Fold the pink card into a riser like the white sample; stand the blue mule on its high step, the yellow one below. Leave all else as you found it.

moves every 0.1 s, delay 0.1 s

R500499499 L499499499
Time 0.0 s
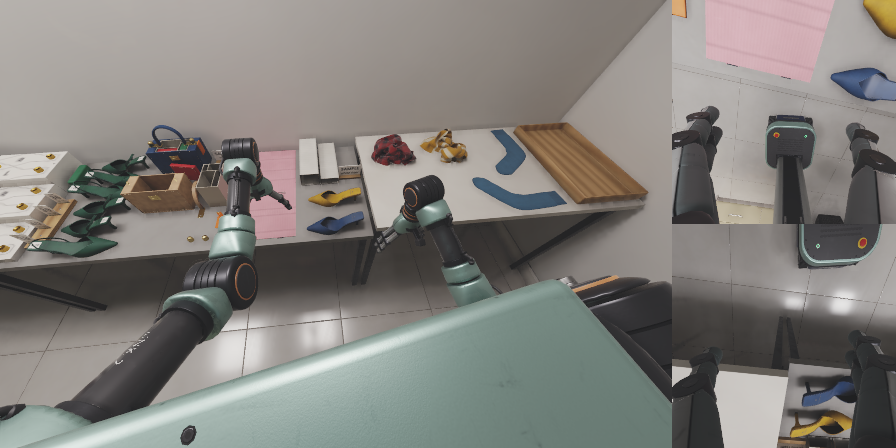C556 R552661339500600500404500473126t500425646i512574647m488574647e580627268 L442651361500600500596500527126t500575645i512426647m488426647e449602282 E484556

R500496499 L499496499
R499490499e498492501 L500490498e499490501
R499482499e498483501 L500482498e500482501
R500474499e499477501 L500474498e499476501
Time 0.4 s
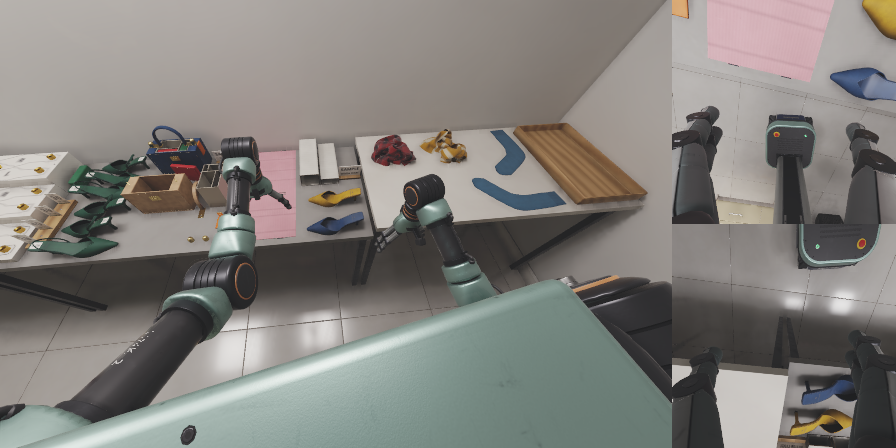C557 R552661339500600500404500473126t500425646i512574647m488574647e580628268 L442650360500600500596500527126t500575645i512426647m488426647e449603282 E484556

R500472498e500477503 L499472498e499476502
R500472498e499478503 L500473499e499476502
R500478499e498480501 L500478499e499478501
R500480499e498480501 L500480499e499478501
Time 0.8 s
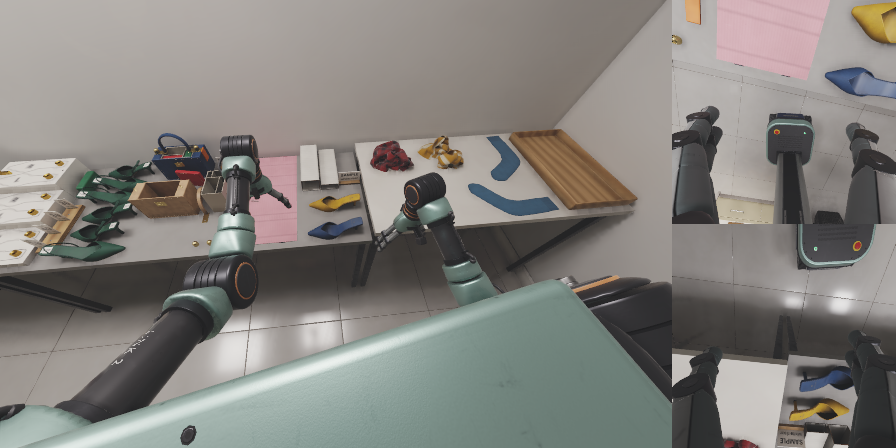C556 R552659339500600500404500473126t500425646i512574647m488574647e581627269 L442649361500600500596500527126t500575645i512426647m488426647e450602282 E484556

R499480499e498479500 L499479499e499478501
R499480498e498479500 L499480498e499478501
R500484498e497480498 L499484498e498479500
Re497488499 Le498487500
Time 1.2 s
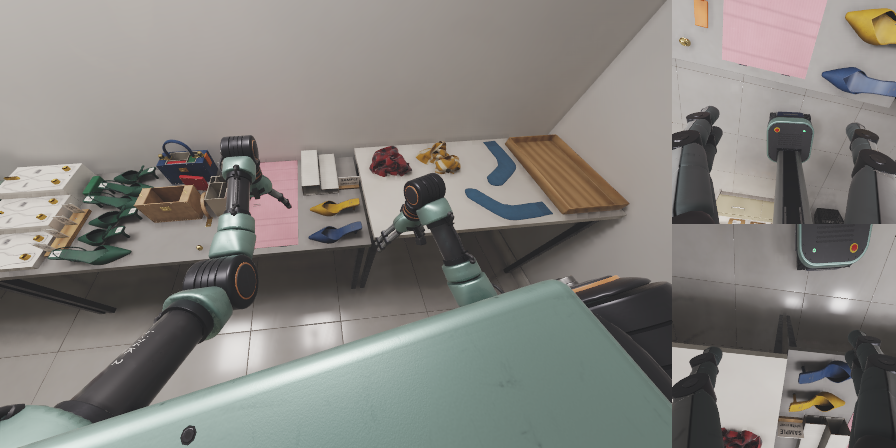C556 R552660339500600500404500473126t500425646i512574647m488574647e581627269 L442650361500600500596500527126t500575645i512426647m488426647e449602282 E484556

hold
hold
R499498500
hold
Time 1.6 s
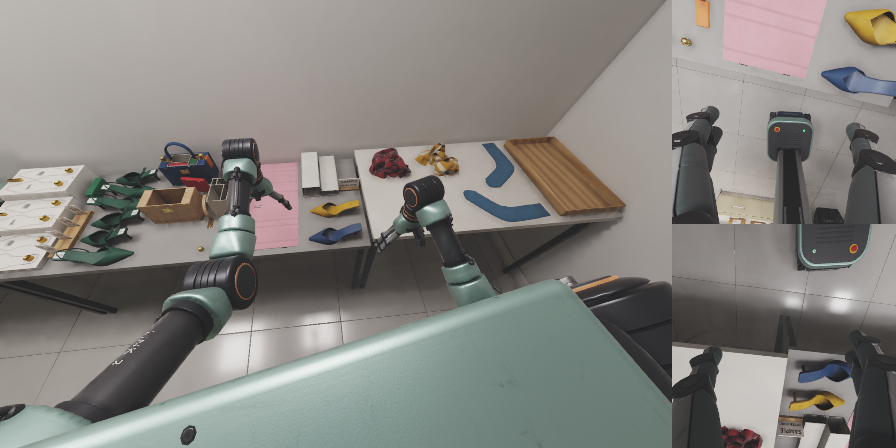C557 R552661339500600500404500473126t500425646i512574647m488574647e580627268 L442651361500600500596500527126t500575645i512426647m488426647e449602282 E484556

R499499498500501500500t500504500i500496500m500496500 L496498496t500496500i500504500m500504500
R497502497498506501500t500512500i500488500m500488500 L479499489501502500500t500488500i500512500m500512500
R494506496495512503500 L460502480501504500500t500488500i500512500m500512500
R487508495494515504500t500510499i500490499m500490499 L451505472502506500500t500490500i500511500m500511500
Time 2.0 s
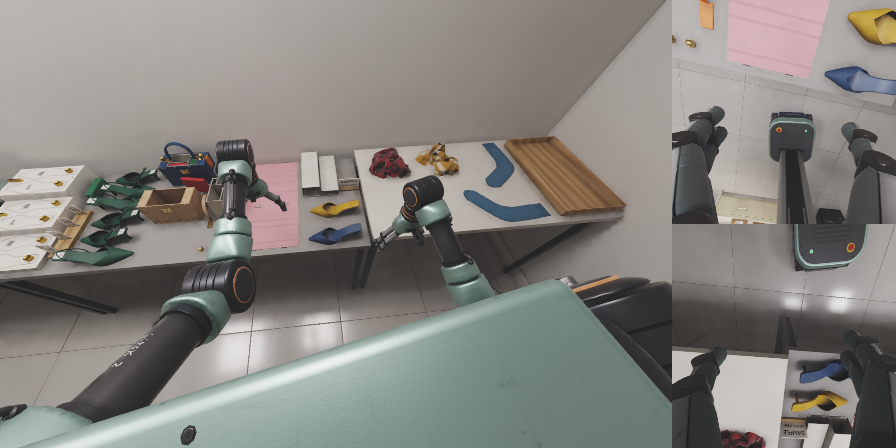C556 R551663338498600496402497481112t500435646i512563647m488563647e579627269 L434651357500600501597500525112t500565646i512436647m488436647e445606279 E484556

R481509493493516504500t500507499i500490499m500490499 L452506468503508499500t500493500i500511500m500511500
R479509492493516504500t500506500i500489500m500489500 L455509462504511499500t500494500i500511500m500511500
R479509492493516504500t500506500i500488500m500488500 L460511459504513500500t500494500i500511500m500511500
R478509492494516504500t500506500i500487500m500487500 L468513455505516500500t500494500i500511500m500511500
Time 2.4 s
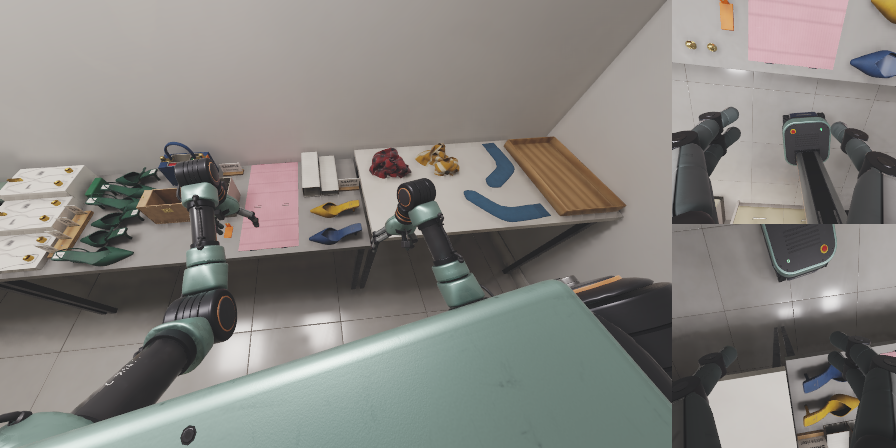C557 R543667335491599488400491504092t500443646i512551647m488551647e574629269 L417655343501600506599498511091t500557646i512449647m488449647e436618265 E484556

R477510491493517504500t500507500i500488500m500488500 L475514453506518500500t500493500i500511500m500511500
R477510491493517504500t500508500i500495500m500495500 L483516454506519500500t500492500i500511500m500511500
R477509492493516504500t500509500i500495500m500495500 L491516457506519500500t500491500i500512500m500512500
R476509492494516504500t500509500i500496500m500496500 L500516458506520499500t500491500i500512500m500512500
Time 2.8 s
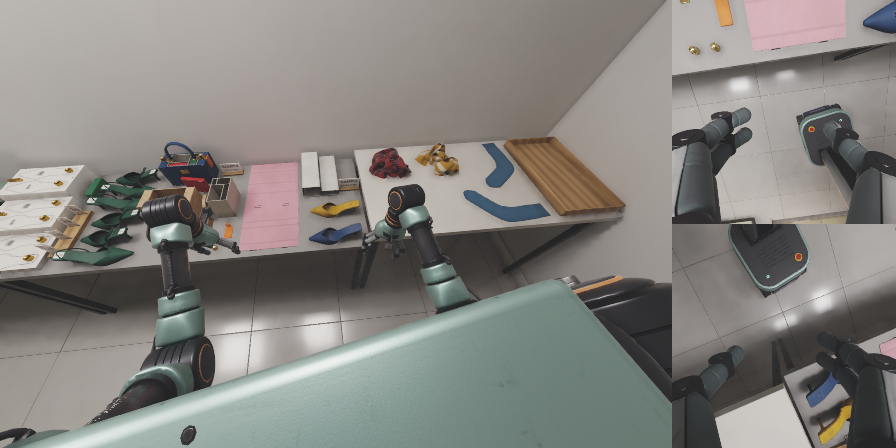C556 R534671332482597481405487528073t500452646i512542647m488542647e568630269 L409661325504599514599499484070t500548646i512462647m488462647e428628244 E484556

R476509491494516504500t500509500 L507515461506519499500t500491500i500512500m500512500
R476510490493516504500t500503500i500495500m500495500 L511516462506519500500t500492500i500505500m500505500
R476511491493516504500t500502500i500499500m500499500 L512516462506520500500t500489500i500506500m500506500
R476510491493516504500t500505500i500496500m500496500 L513515463506519499500t500488500
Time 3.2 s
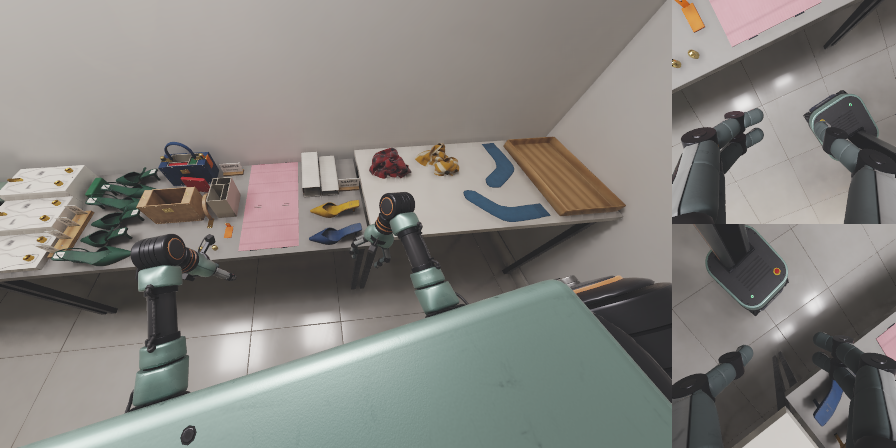C556 R523675329472593477415486550061t500458646i512537647m488537647e562631266 L413668310509597521590501457050t500538646i512471647m488471647e425631222 E484556

R475510491493517504500t500502500i500501500m500501500 L514516463506519499500t500492500i500501500m500501500
R475510490494517504500 L518516464506519499500t500494498i500507498m500507498
R475510490494516504500 L522516466506519499500t500496500i500501500m500501500
R474510490494516504500 L526516467506520499500t500494499i500504499m500504499
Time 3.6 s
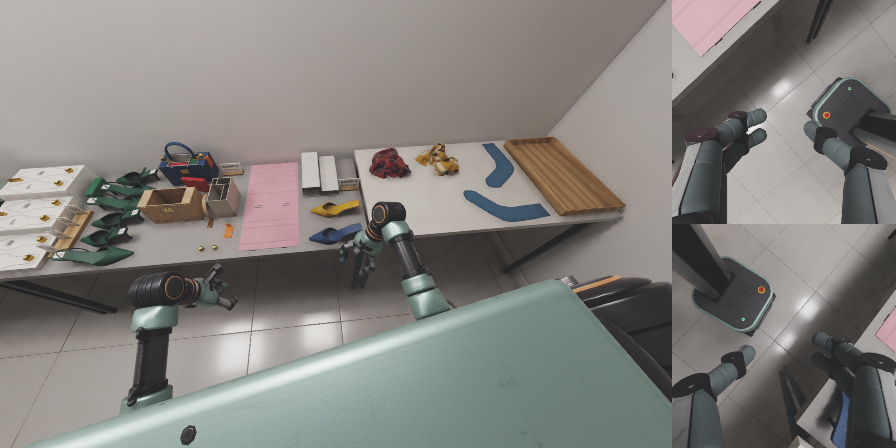C556 R513680325462589477429488570059t500461646i512537647m488537647e557632263 L421675296516595526576505435035t500528645i512476646m488476646e425629203 E484556

R474510490493516504500 L528516467506520500500t500490498i500506499m500506499
R475510490493516504500 L530515468506519500500t500499500i500499500m500499500
R473510490493517505500 L534516468507519499500
R473510490494517504500 L536516470507519499500
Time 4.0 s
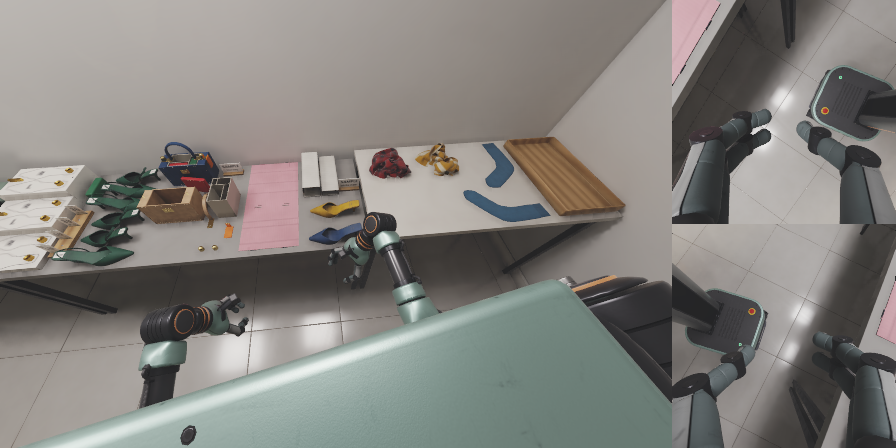C556 R501684322451584478449493585060t500461646i512537647m488537647e552632258 L433682283525593529555511417030t500524645i512477646m488477646e433626188 E484556

R474510489494516504500 L537516471506519499500
R474510490494516504500 L538516471506519500500t500501500
R475510490494515504500 L538515472506519500500
R484505494496510503500 L525509482504512500500
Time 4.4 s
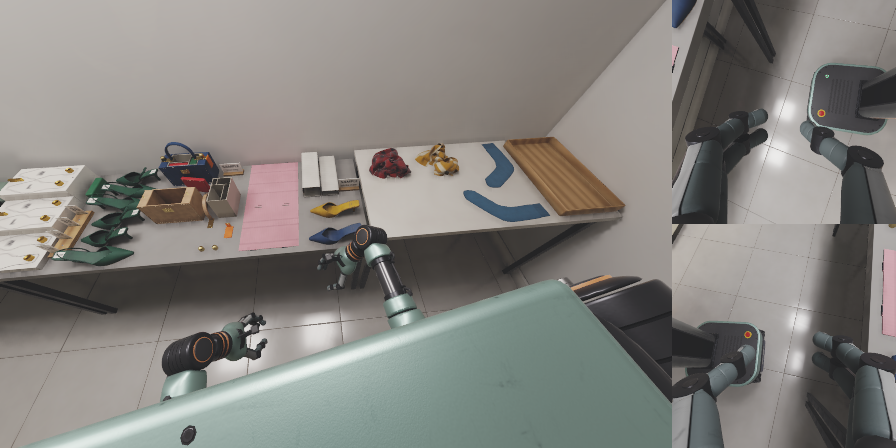C556 R490689318442580483469499595060t500461646i512538647m488537647e546632253 L449688271533590529531519407033t500526645i512476646m488476646e449621179 E484556

R494501497 L510503493
L501500499
hold
E502498
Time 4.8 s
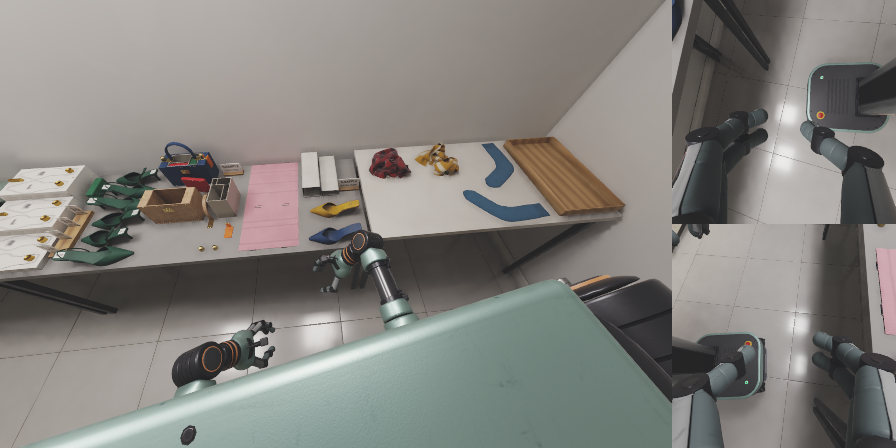C556 R488689317441579483473500596060t500461646i512538647m488537647e545632252 L451689270534590529527520406033t500526645i512475646m488475646e451620178 E484556

E517485
E541465
E561449
E562449
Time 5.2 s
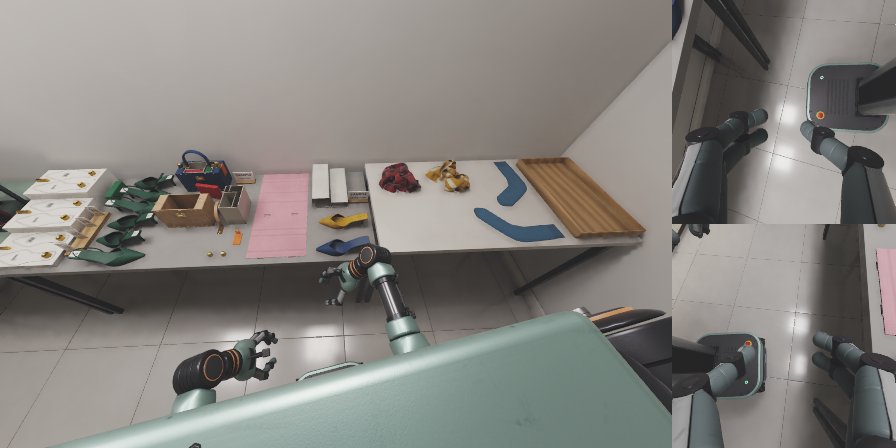C550 R499691317439579491485500599060t500461646i512538647m488537647e547634245 L456691274537590525515520403033t500526645i512475646m488475646e445623183 E491550

E543465
hold
hold
hold
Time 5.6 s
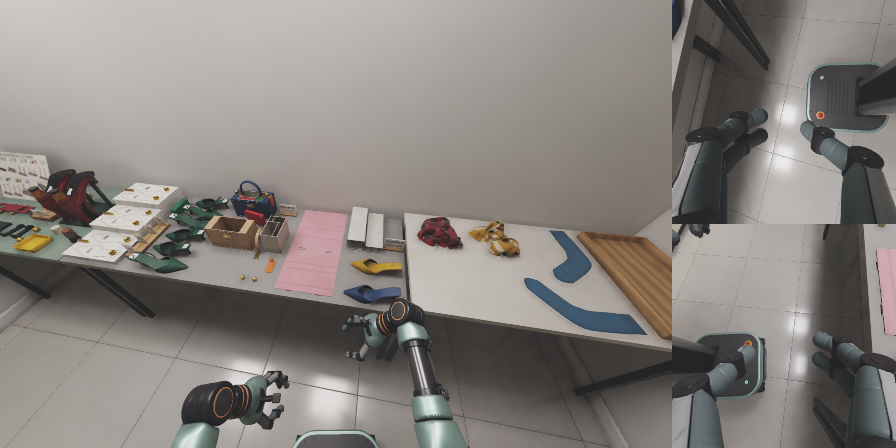C544 R511694315439579500499500600060t500461646i512538647m488537647e549636237 L463694279540590519501520402033t500526645i512475646m488475646e439625190 E500543

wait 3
B501500500
B506502499
B514505497
B523509495
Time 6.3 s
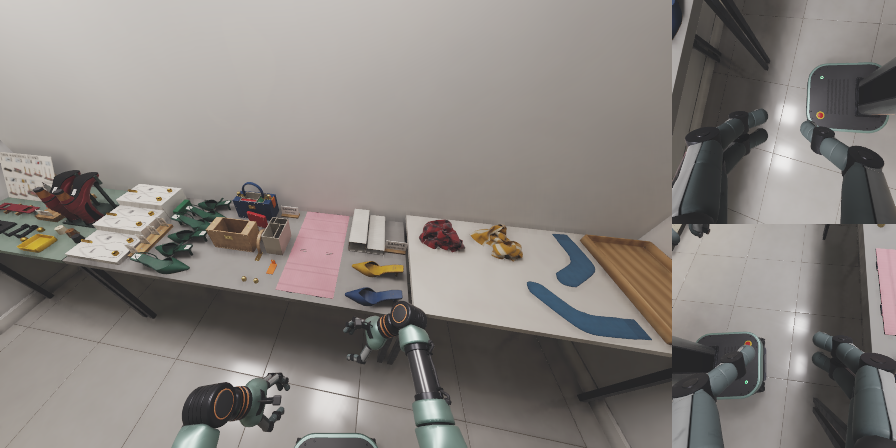C543 R512694316438579500500499600060t500461646i512538647m488537647e549637237 L463694280540590519501520402033t500526645i512475646m488475646e438625192 E500543

B532512493
B541515491
B548517489
B554519488
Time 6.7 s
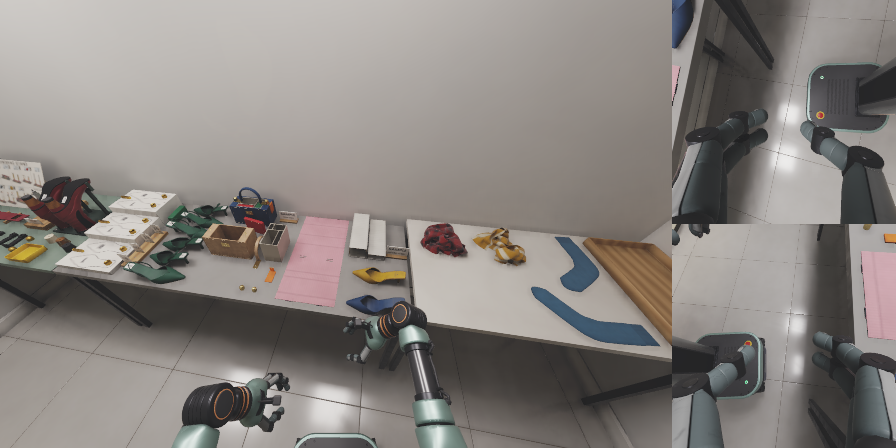C543 R512693316438579500500499600060t500461646i512538647m488537647e549637238 L463694280540590519501520402033t500526645i512475646m488475646e438625192 E500543

B561521486
B563522486
B568524485
B569524484
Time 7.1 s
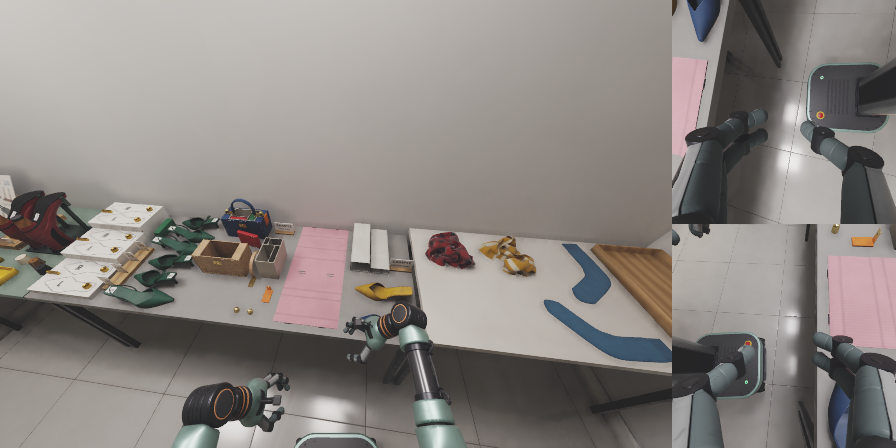C543 R512694316438579500500499600060t500461646i512538647m488537647e548637240 L463694280540590519501520402033t500526645i512475646m488475646e437625195 E500543

R500500500 B570525484
B569525484
B566524485
B563522486
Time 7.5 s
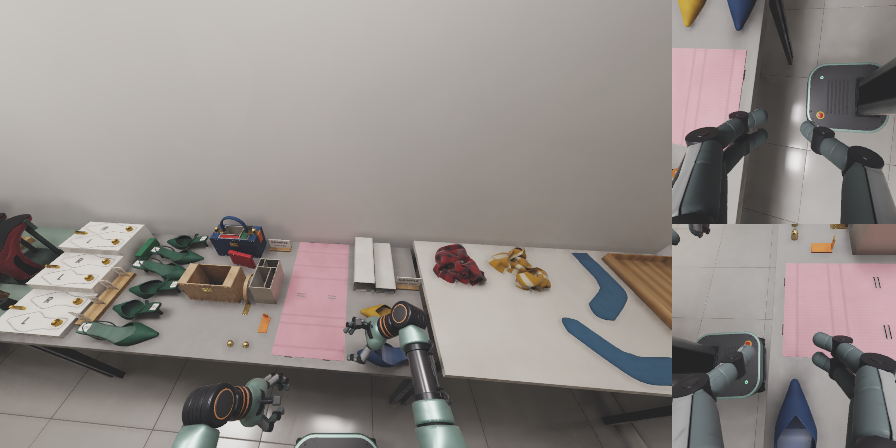C543 R512694315439579500500500600060t500461646i512538647m488537647e548636239 L463694279540590519501520402033t500526645i512475646m488475646e438625194 E500543

B559520487
B554519488
B546517490
B540515491
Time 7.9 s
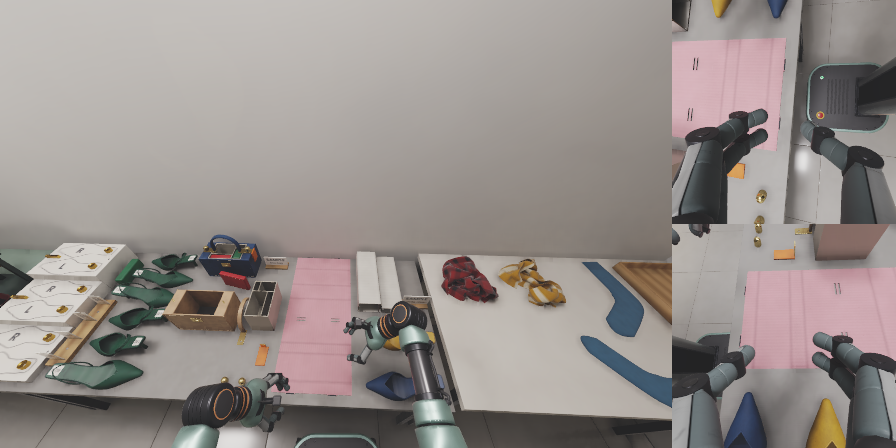C543 R512694315439579500499500600060t500461646i512538647m488537647e548636238 L463694279540590518501520402033t500526645i512475646m488475646e438625192 E500543

B531511493
B523508495
B514505497
hold
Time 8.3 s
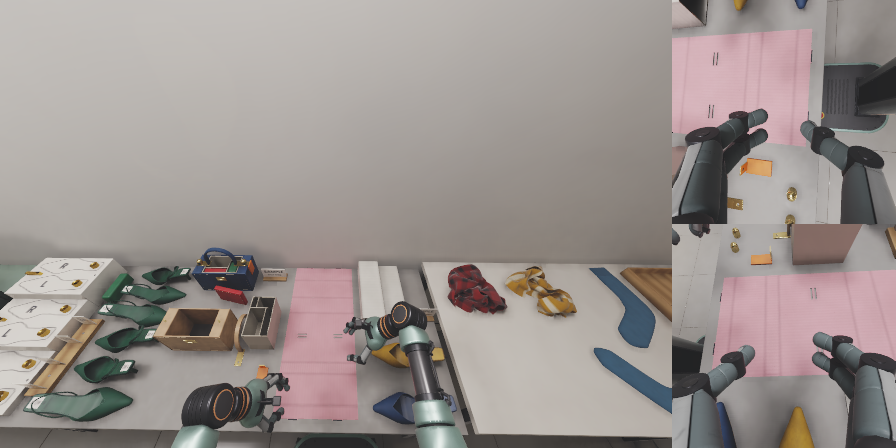C543 R512694314439579500499500600060t500461646i512538647m488537647e549636235 L463694279541590518501520402033t500526645i512475646m488475646e439625190 E500543

hold
hold
hold
hold
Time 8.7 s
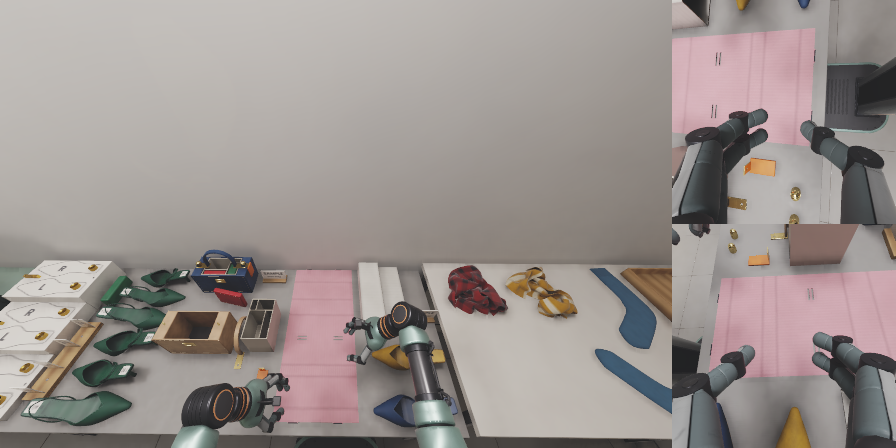C543 R512694315438579500499499600060t500461646i512538647m488537647e549637237 L463694279540590519501520402033t500526645i512475646m488475646e438625191 E500543

hold
hold
hold
hold
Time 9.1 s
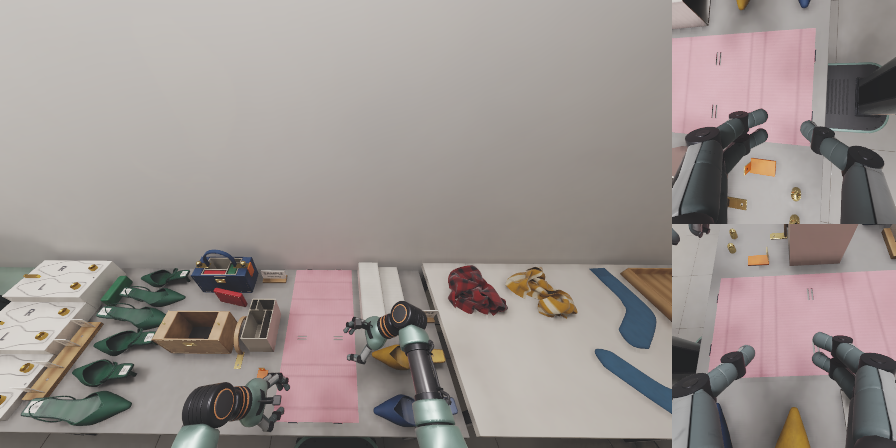C543 R512694315439579500500500600060t500461646i512538647m488537647e549637236 L463694279540590519501520402033t500526645i512475646m488475646e439625190 E500543

R498517498502500502500 L502506494503500500500
R495535499504500504500 L503512491506500501500
R493545499505500505500 L503516489507500501500
R493542499505501504500 L503515489507501501500
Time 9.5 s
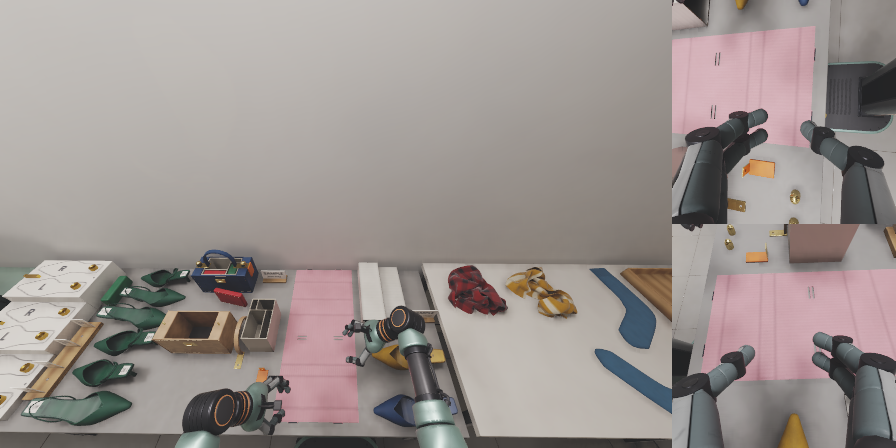C543 R510703315436577502499496600060t500461646i512538647m488538647e551637238 L464697278540589523501525403034t500526645i512475646m488475646e441623187 E500543

R493543499505501504500 L504516489507501501500
R493540499504500504500 L503515489507500501500
R496526499503500503500 L502509493
R499509499
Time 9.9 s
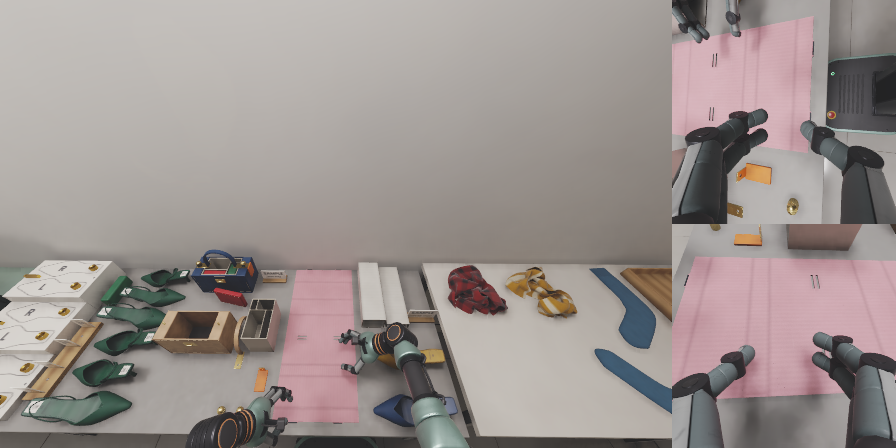C543 R507720315431572507500491600060t500461646i512538647m488538647e552636244 L465704273539587531500534406034t500526645i512475646m488475646e443620183 E500543

hold
L500500499
hold
hold
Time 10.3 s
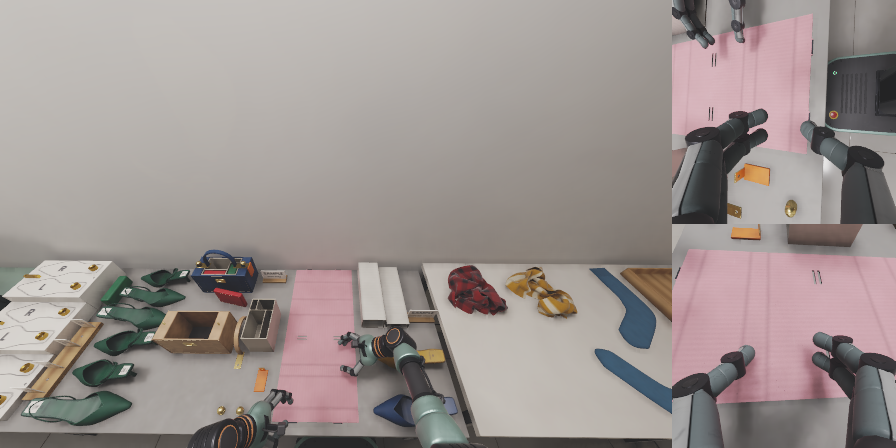C543 R507721315431572508500490599060t500461646i512538647m488538647e552636244 L465704273539587531500534406034t500526645i512475646m488475646e443620183 E500543

hold
R500498499
hold
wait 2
R500509500
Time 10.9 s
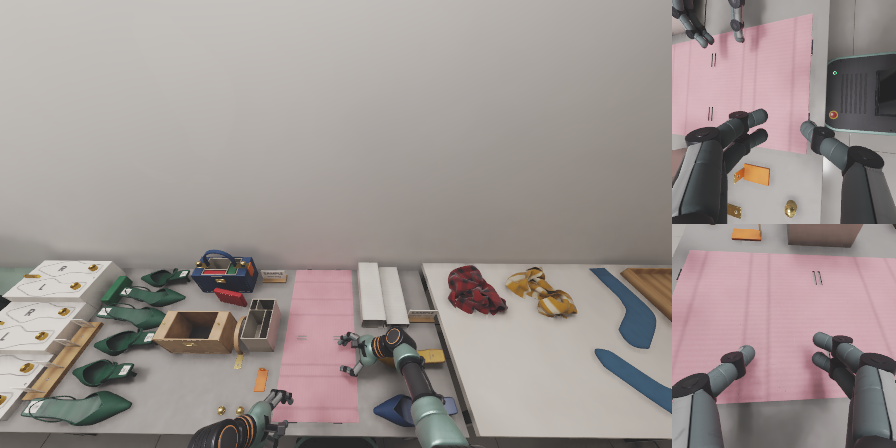C543 R507721315431572508500490599060t500461646i512538647m488538647e552636243 L465704273539587531500534406034t500526645i512475646m488475646e443620183 E500543

R500519500
R501523499
R501521499
R501512499
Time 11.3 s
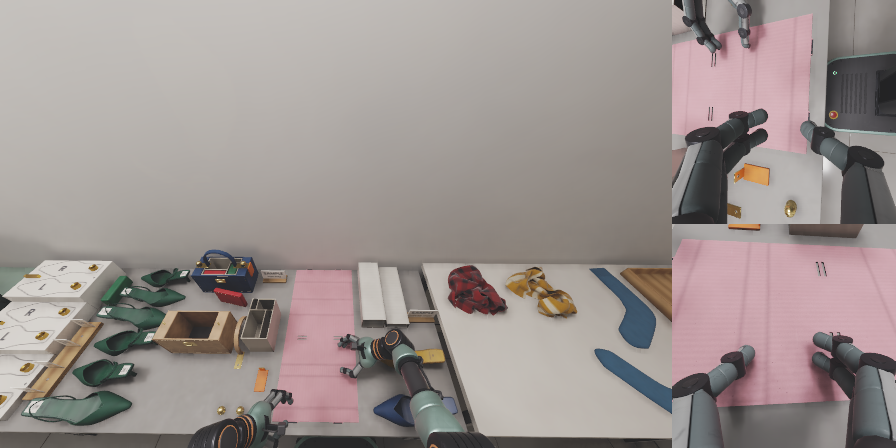C543 R507727315431572508500490599060t500461646i512538647m488538647e553636248 L465704273539587531500534406034t500526645i512475646m488475646e443620183 E500543

R501508495t500501500 L500501496501500500500
R501508483 L501507484503500500500
R501507469t500501501m500501501 L501512471504500501500
R501507459 L502515463505500501500
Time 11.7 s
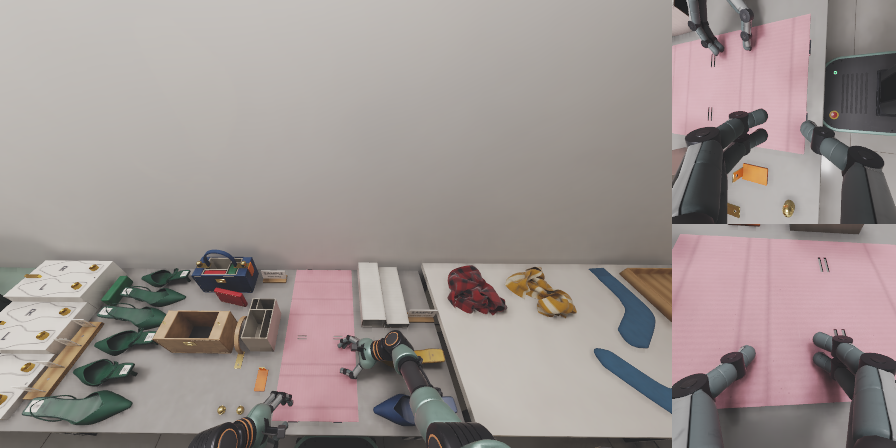C543 R507728313430571508501489599057t500466644i512538647m488542646e553636245 L466706269539586533500536407034t500526645i512475646m488475646e444616179 E500543

R500507454t500493502m500495500 L503515460506500501500
R500507454t500490502m500492500 L503515459506499501500
R500507455t500487502m500491500 L502515461506499501500
R500507456t500487502m500491500 L502515462506499501500
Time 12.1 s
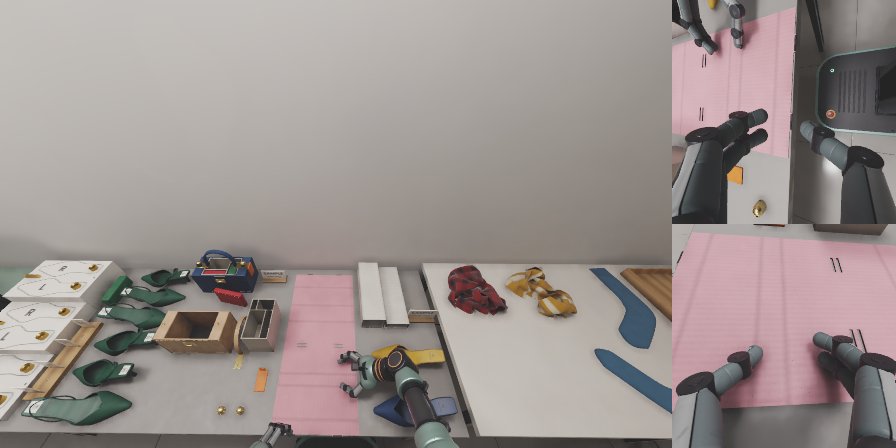C543 R507729299430571509501489599054t500469644i512538647m488543647e552637230 L466712254537584541500544410034t500526645i512475646m488475646e446608172 E500543

R500507457t500486502m500490500 L502515462505500501500
R500507458t500485501m500490499 L502514464505500501500
R501507459t500484501 L502514466505500501500
R501507470t500484501m500491499 L501509476
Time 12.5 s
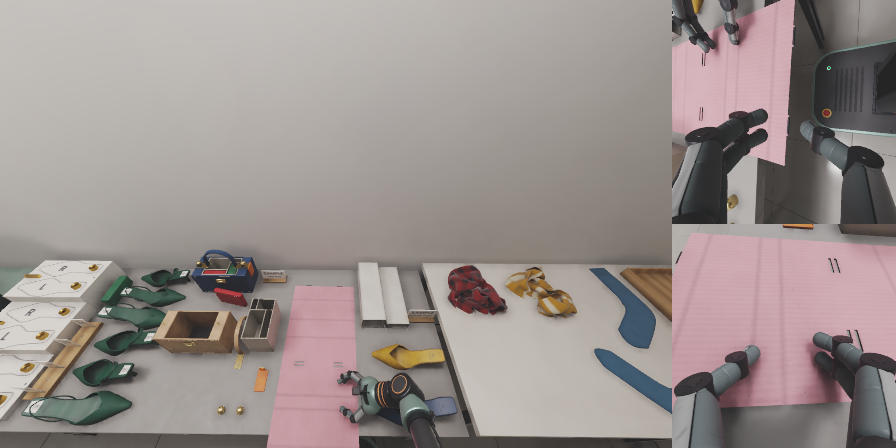C543 R507728284430571509501489599056t500465645i512538647m488539647e551635217 L467718239536581547500551414034t500526645i512475646m488475646e447604169 E500543

R501507483 L500504490
Rt500486501 L500500500
L500500502500500500500
Rt500486501m500496500
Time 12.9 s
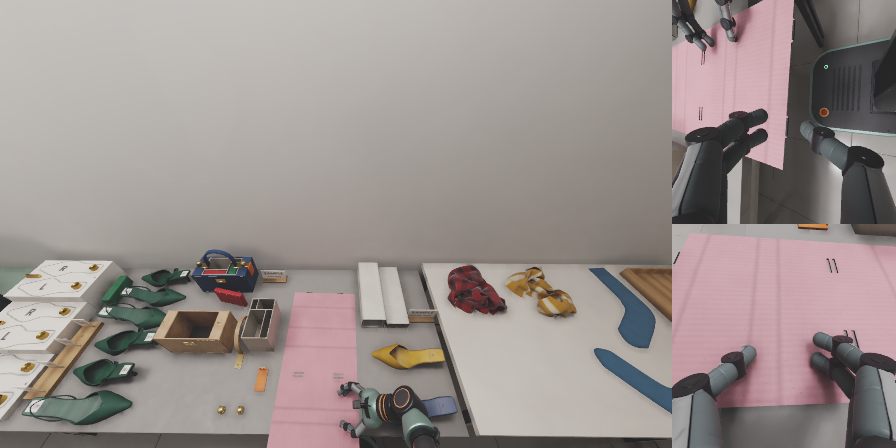C543 R507728280430571508501489599058t500462645i512538647m488535646e551635215 L467720234535580549499552415034t500526645i512475646m488475646e446604169 E500543

hold
Rm500498501
R501499495m500499501 L500507507503501500500
R501488500 L499516515506502500500
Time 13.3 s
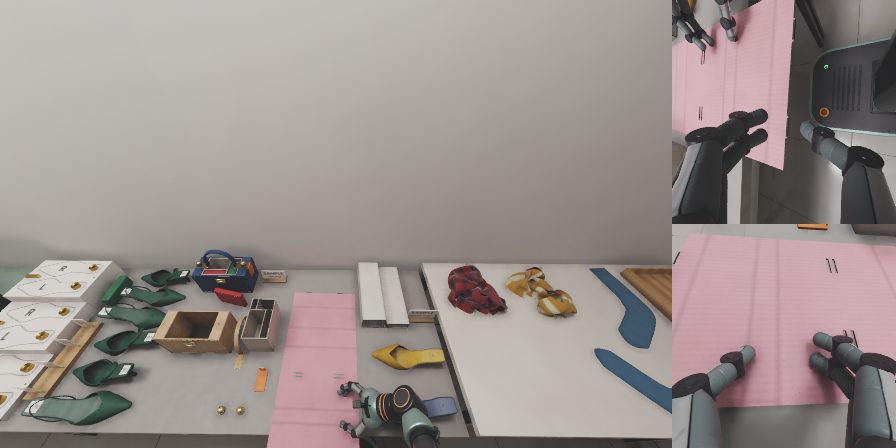C543 R507728280430571508501490599058t500461645i512538647m488534646e551635215 L467720234535580549500552415034t500526645i512475646m488475646e446605169 E500543

R500485519m500502501 L498520516508502500500
R501489540t500505500m500503500 L498518510507501500500
R502496551500501500500t500510500m500504500 L499515505505500500500
R502498555t500511499 L500513504504500500500
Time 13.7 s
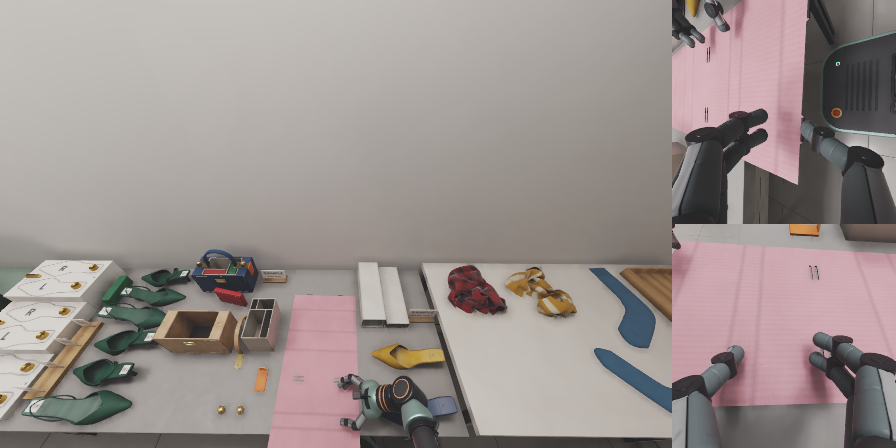C543 R507724289431572508500490599068t500452646i512538647m488535647e552636223 L467728240537574556498561421034t500526645i512475646m488475646e445612176 E500543

R502499553500501500500 L500509503504500500500
R502499552 L500506503503500500500
R502501550 L500503505502500500500
R502504549 L501501508502500500500
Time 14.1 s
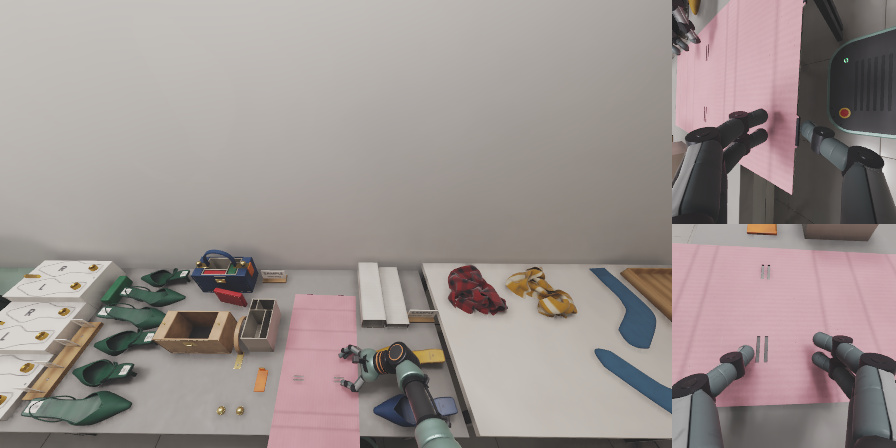C543 R508724308431572508502490599060t500460645i512538647m488538647e552637238 L467731241537572559498564423034t500526645i512475646m488475646e444615178 E500543

R501512536 L501500510
R501521520 L501500512
R501519505500501499500 L500500510
R502511499
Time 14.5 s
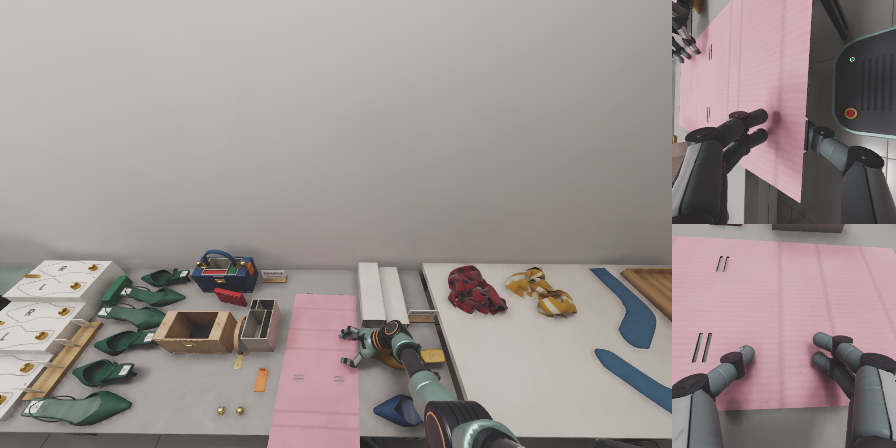C543 R508728325430571509502490599061t500459645i512538647m488537646e554632263 L467731245537571561498566425034t500526645i512475646m488475646e444617180 E500543

L500500501
Rt500501501
Rm500501500 L500499502500500500500
hold
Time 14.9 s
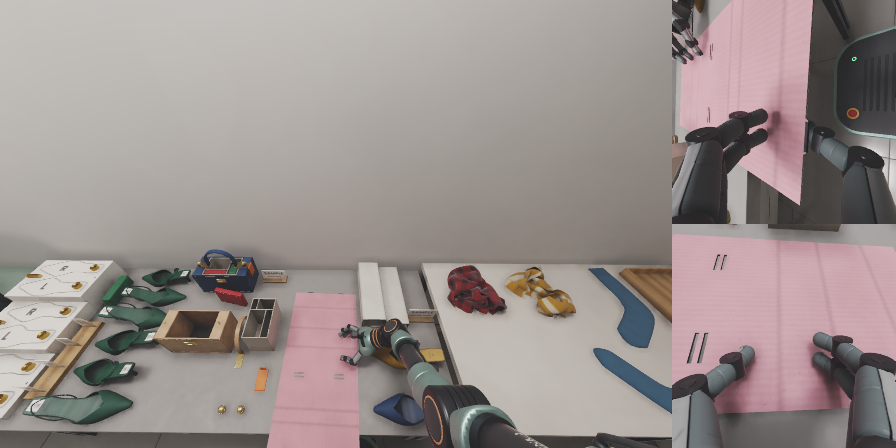C543 R508728326430571509502490599060t500460645i512538647m488538646e554632265 L467732247537570561498566425034t500526645i512475646m488475646e445617181 E500543

Rt500501502m500501501 Lt500495500i500504500m500504500
hold
Lt500501500i500504500m500504500
L501499502t500502500i500504500m500504500
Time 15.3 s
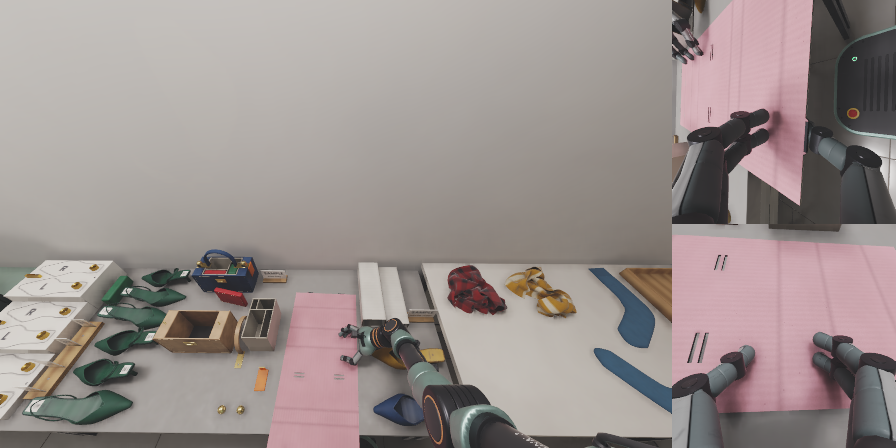C543 R508728326430571508502490600060t500461646i512538647m488538646e554632265 L467732247537570561498566425027t500523645i512478646m488478646e444617181 E500543

Li500504500m500504500
L500499501500501500500t500501500i500504500m500504500
L500499501i500504500m500504500
L500499501i500504500m500504500
L500499502i500504500m500504500
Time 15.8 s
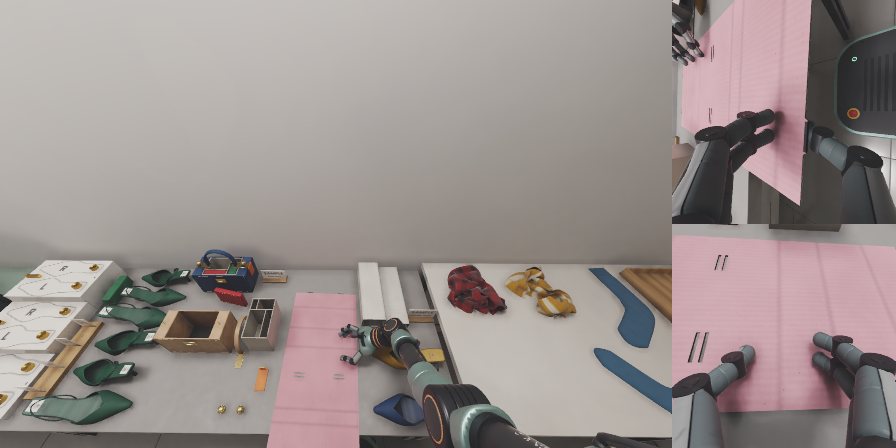C543 R508728326430571508502490600060t500461646i512538647m488538647e554632265 L467731246537570561497566425024t500526645i512484646m488484646e444617181 E500543

L500499502i500504500m500504500
L500499501i500504500m500499500
L500498501498500500500i500504500m500499500
Rt500501500 L500498502496500500500i500504500
L501498503493501500500i500504500
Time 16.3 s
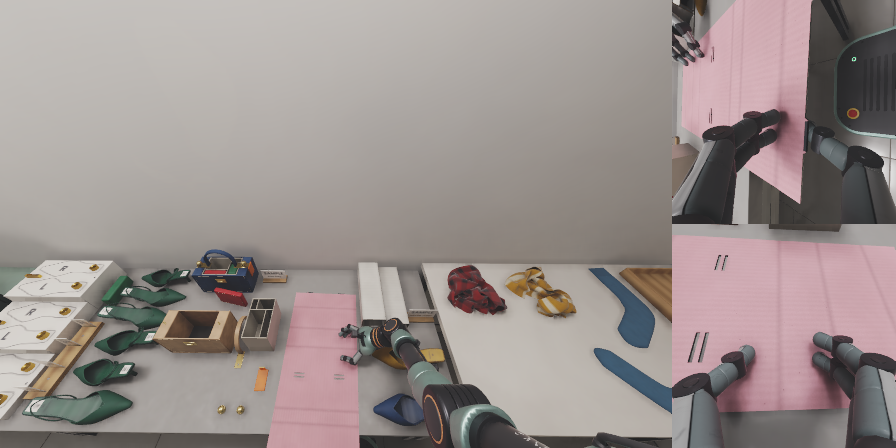C543 R508728326430571508502490600060t500461646i512538647m488538647e554632265 L467731246537571560497565424022t500526645i512489646m488485647e444616180 E500543

L501498503490501500500i500504500
L500498504489500501500i500504500
L500498505488499501500t500497499i500501499m500502499
L500499505487499500500t500488496i500506497m500509497
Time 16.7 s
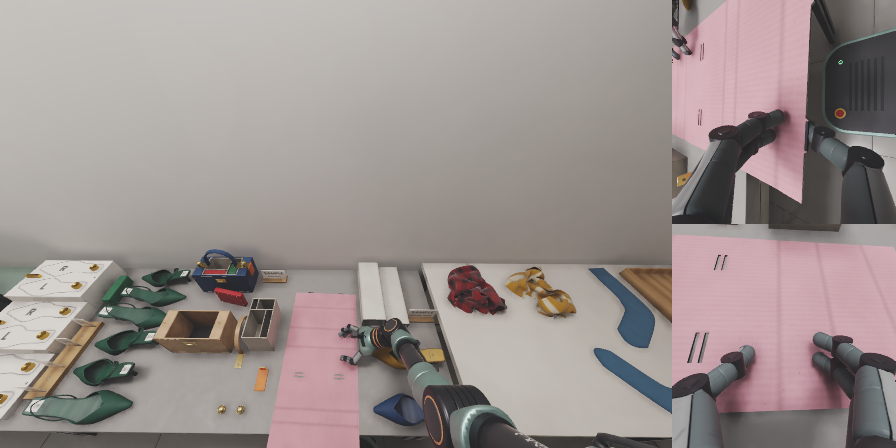C543 R508728326430571509502490599060t500461645i512538647m488538646e554632265 L467730247537578550497555417022t500527646i512494646m488484647e445615179 E500543

Rm500501501 L500499505486500500500t500478492i500512493m500515494
L500499506484500501500t500475490i500514493m500518493
L501499506481500501500i500510495m500519493
Rm500501501 L500500506479500501500t500481493i500511495m500519493
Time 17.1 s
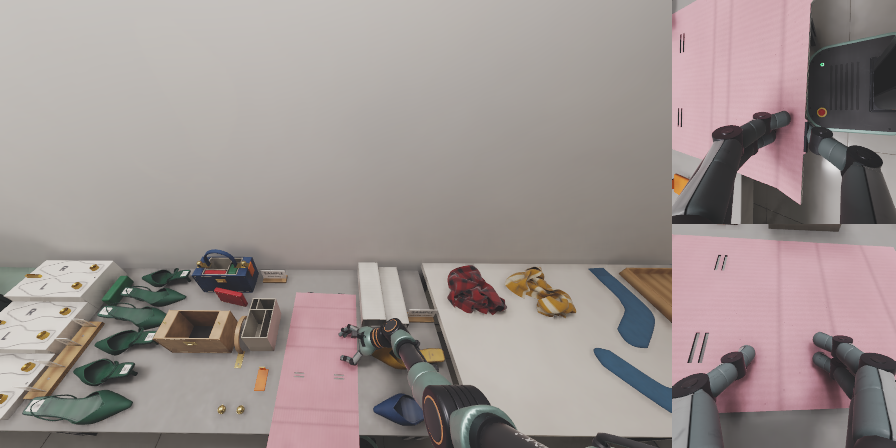C543 R508728326430571509502490599060t500461645i512538647m488538647e554632265 L467729247536586535497539408011t500520643i512498643m488486645e446616180 E500543

L500501507477500501500i500513494
L500500507477500501500t500485495i500515493m500510497
L500500506477500501500
L499500506478500500500t500484494i500515492m500507498
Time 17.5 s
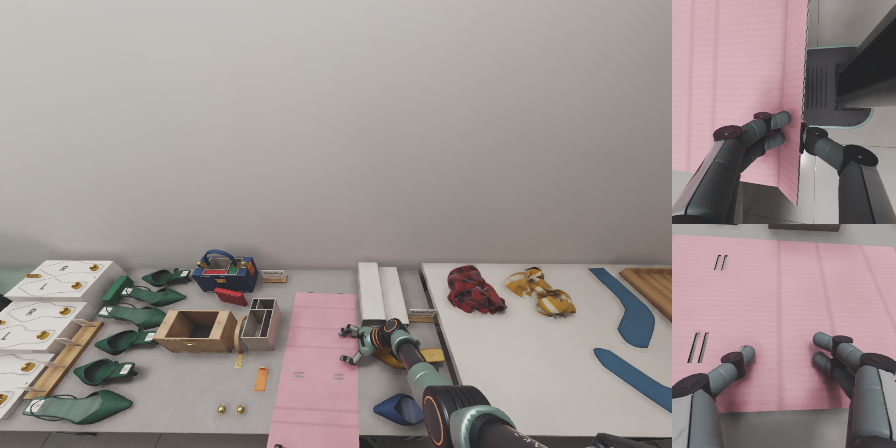C543 R508728326430571509502490599060t500461645i512538647m488538647e554632264 L467729248535593509497511401004t500517643i512499644m488494643e447621187 E500543

Rt500501501 L500500506478500500500t500483493i500517491m500509498
L500500506477500499500
L500500506477500498500
L500501506477500497500
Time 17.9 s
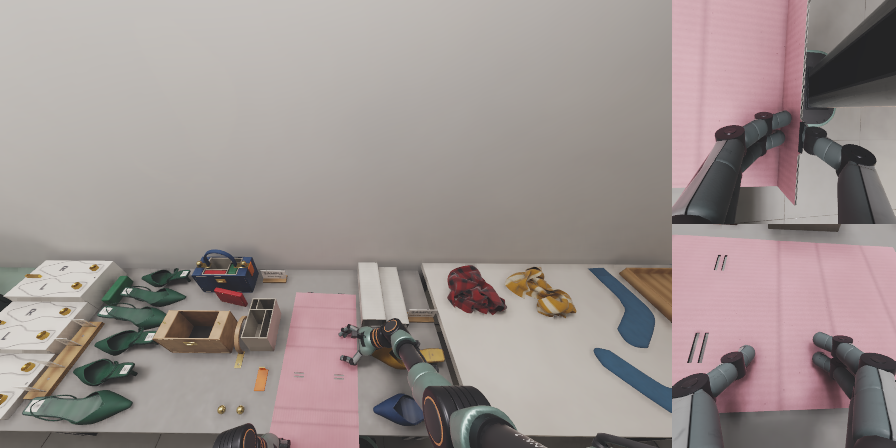C543 R508728326430571509502490599060t500461645i512538647m488538647e554632264 L467728250536592482498482402003t500517643i512500644m488494644e445629199 E500543

L500501506478500496500
Rt500501501 L500501506478499495500
L500502506478498495500
Rm500502500 L500503506478497495500
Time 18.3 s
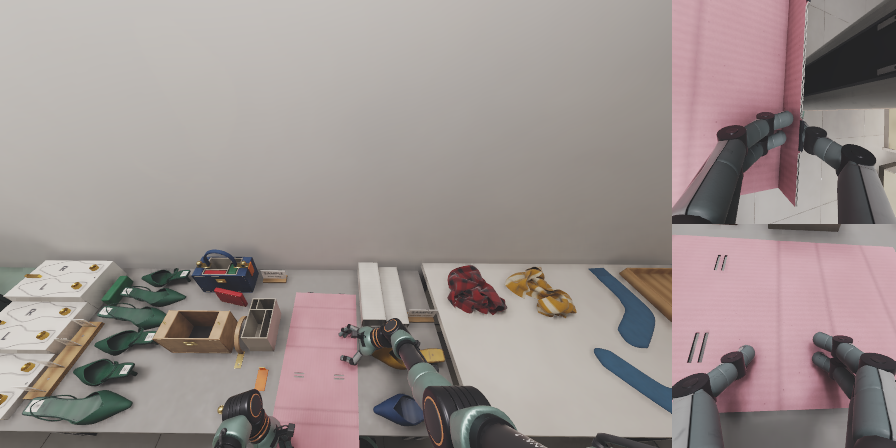C543 R508728326430571509502490599060t500461646i512538647m488538647e554632264 L467728252540581458498455410001t500517644i512502644m488496644e443635214 E500543

L500503507478496494500t500481491i500514491m500505498
L500503507478496494500
L500504507479495494500i500511493m500501500
Rm500502501 L500504506482495494500t500479490i500509494m500498500
